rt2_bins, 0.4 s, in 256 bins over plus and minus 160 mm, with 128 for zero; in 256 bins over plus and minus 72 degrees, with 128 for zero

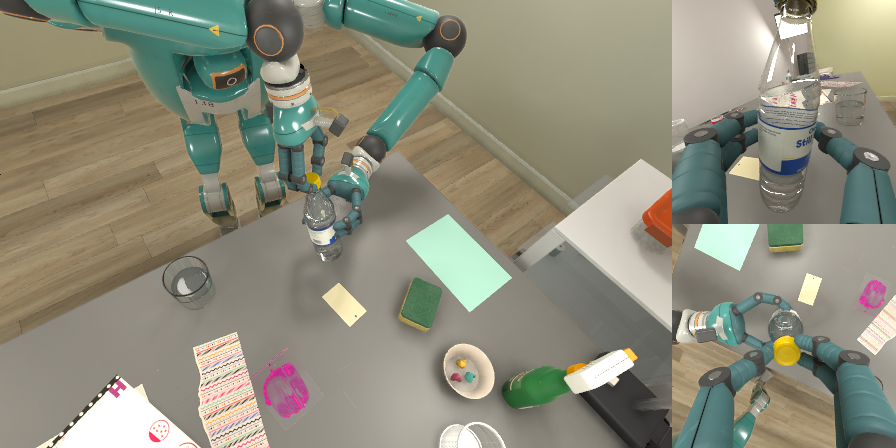R 547 116 246, 19 18 -97, 72 -69 1, 21, tips 0 -18 145, 12 19 146, -12 21 147. L 570 140 124, 72 -70 1, -67 -70 -25, 52, tips 0 37 145, 12 -31 146, -12 -32 146. Camera 910 -1 690, -49 24 -84, 31 95 9

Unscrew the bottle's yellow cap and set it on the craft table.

0 127 127 128 111 120 199 242 128 128 128 128 128 128 128 128 128 128 128 128 128 128 128 180 128 128 128 128 128 128 128 128 128
